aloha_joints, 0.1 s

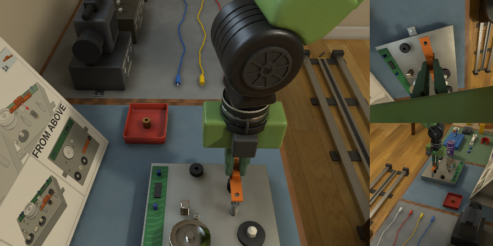R joints -11 34 109 0 36 -79, 784 142 90, 0 0 -100, -100 0 0, 11. Torso joints 531. Base. Camera 851 473 540, 3 -70 -71, -100 -3 -1
[-0.192, 0.600, 1.908, 0.006, 0.634, -1.387, 0.10, 0.531, 0.000, 0.000, 0.000]

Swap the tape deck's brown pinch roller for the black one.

[-0.192, 0.603, 1.910, 0.006, 0.628, -1.387, 0.00, 0.531, 0.000, 0.000, 0.000]
